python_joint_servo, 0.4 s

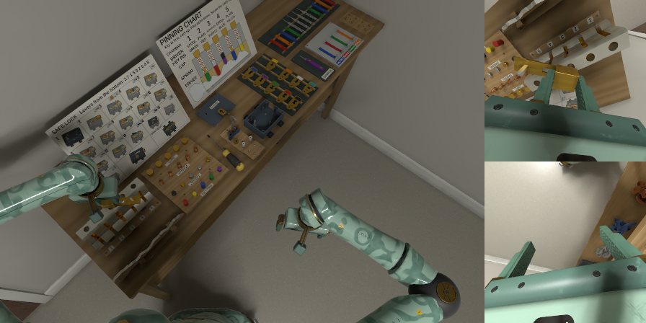R joints 93 68 -89 124 -126 109 -150, 381 -294 1044, 0 0 -100, 15 99 0, 110. L joints 110 54 -106 111 125 -99 95, 452 259 1068, 5 1 -100, -15 99 0, 36. Torso joints 378. Base. Camera 148 -95 1950, 45 -3 -89, 1 -100 4
right.servo_j([1.628, 1.178, -1.552, 2.167, -2.200, 1.909, -2.613])
right.gripper.move(0.110)
left.servo_j([1.923, 0.937, -1.846, 1.934, 2.176, -1.729, 1.657])
left.gripper.move(0.036)
torso.move(0.378)
base.move(0.000, 0.000, 0.000)

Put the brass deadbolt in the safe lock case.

right.servo_j([1.627, 1.179, -1.551, 2.168, -2.199, 1.908, -2.613])
left.servo_j([1.827, 0.743, -1.714, 1.977, 2.159, -1.778, 1.074])
left.gripper.move(0.022)
